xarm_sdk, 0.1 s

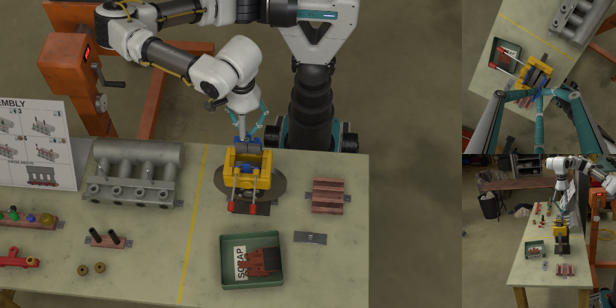R 434 -137 1101, 0 0 -100, -100 -4 0, 1, tips 0 -8 199, 5 5 199, -5 5 199. Camera 1211 54 2319, -50 -16 -85, -17 98 -8
arm.set_servo_cartesian([433.7, -137.0, 1100.8, -179.7, 0.1, -87.8])
arm.set_gripper_position(7)
arm.move_thumb(0.0, -7.9, 199.2)
arm.move_index(4.7, 4.6, 198.8)
arm.move_middle(-4.9, 4.6, 198.6)

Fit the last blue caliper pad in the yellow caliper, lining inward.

arm.set_servo_cartesian([433.8, -137.1, 1101.3, -179.7, 0.1, -87.9])
arm.set_gripper_position(35)
arm.move_thumb(0.0, 6.1, 194.3)
arm.move_index(-10.8, -6.1, 190.9)
arm.move_middle(9.5, -5.2, 191.7)
